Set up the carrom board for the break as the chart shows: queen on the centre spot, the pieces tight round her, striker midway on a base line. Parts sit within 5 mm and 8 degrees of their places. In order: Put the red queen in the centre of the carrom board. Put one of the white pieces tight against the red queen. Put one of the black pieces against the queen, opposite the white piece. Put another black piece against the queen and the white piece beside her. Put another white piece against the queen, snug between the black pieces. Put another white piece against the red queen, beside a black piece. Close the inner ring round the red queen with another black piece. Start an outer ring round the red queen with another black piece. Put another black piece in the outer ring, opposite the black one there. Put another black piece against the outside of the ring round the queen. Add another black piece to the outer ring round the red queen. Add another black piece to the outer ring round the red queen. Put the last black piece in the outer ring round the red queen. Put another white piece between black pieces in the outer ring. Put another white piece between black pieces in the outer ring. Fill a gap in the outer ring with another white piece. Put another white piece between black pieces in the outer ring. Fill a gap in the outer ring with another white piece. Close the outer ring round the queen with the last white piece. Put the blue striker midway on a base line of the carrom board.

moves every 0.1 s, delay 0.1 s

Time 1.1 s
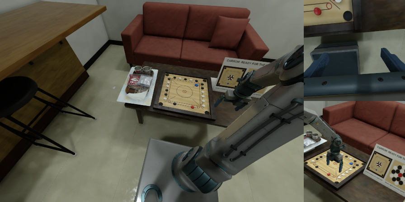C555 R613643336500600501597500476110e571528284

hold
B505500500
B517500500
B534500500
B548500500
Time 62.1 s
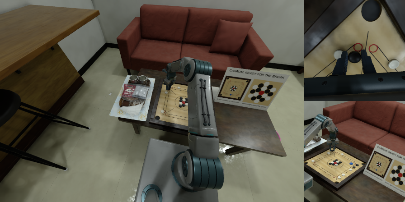C555 R540687413500600500572500570027e553575342

R520498460499481500500
R520501461499481500500
R520503460499481500500
R520504460500481500500
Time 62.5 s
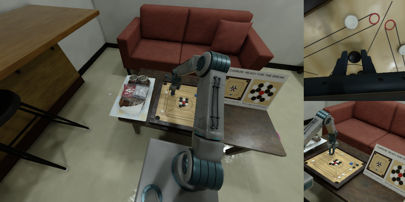C555 R548687397500600500550500586027e561565335

R518505463500483500500
R512503476500489500500
hold
hold
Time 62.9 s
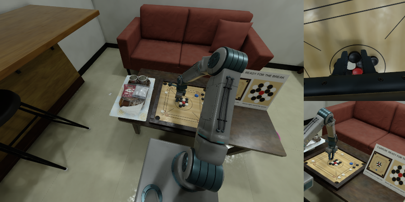C555 R554689385500600501532499595027e565561331

hold
hold
hold
R501508500
R501515500
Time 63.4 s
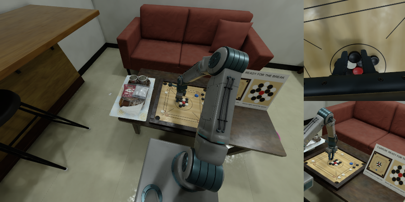C555 R554689385500600500532500595027e565561332

R502514499
R503506499
R503501499
R502501500500500500511
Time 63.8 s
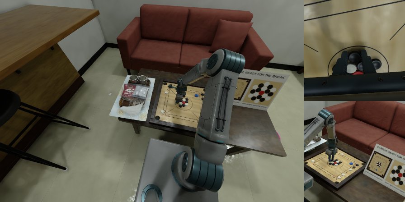C555 R555693384500600500532500595027e566564333

hold
R500500500
hold
hold
hold
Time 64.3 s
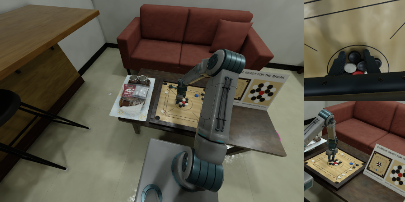C555 R555693384500600500532500595038e566564333

R499488500
R502478502500501500500
R519480507500505500500
R538492512499509500500
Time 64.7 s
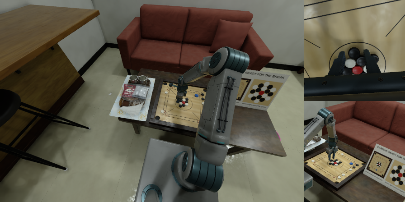C555 R558687386500600500535500594038e567560331

R549499514500512500500
R550499514500513500500
R550500514500513500500
R551501515500512500500
